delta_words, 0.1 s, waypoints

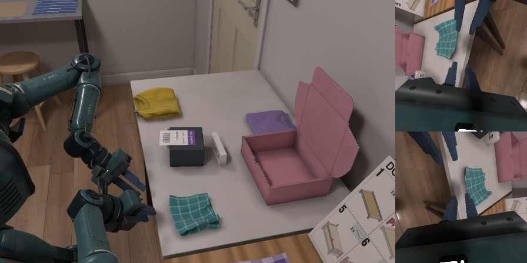R -107 777 637, 57 68 46, 69 -70 18, 19. L -144 775 723, 73 67 -16, -68 71 -17, 19. Base. Camera 830, 2 61 79, 100 -3 0

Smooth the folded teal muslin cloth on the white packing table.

R right 13 up 4 away 1 tipaway 0 L right 15 up 4 tipaway 0 B500500500
